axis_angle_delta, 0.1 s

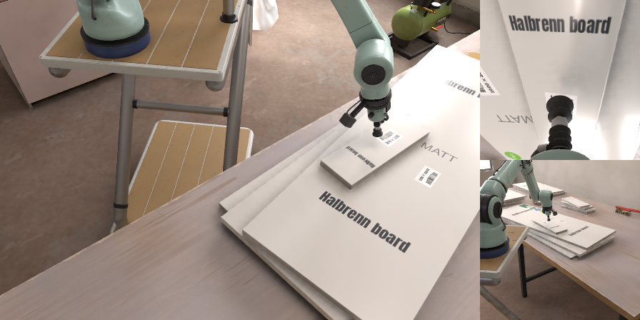R 404 625 109, 2 28 -96, -54 -81 -24, 40. Camera 1169 386 786, -68 -9 -73, -13 99 0

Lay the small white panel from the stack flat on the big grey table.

position: 0.0 0.3 -0.8; rotation: -0.99 0.12 0.00 4.2
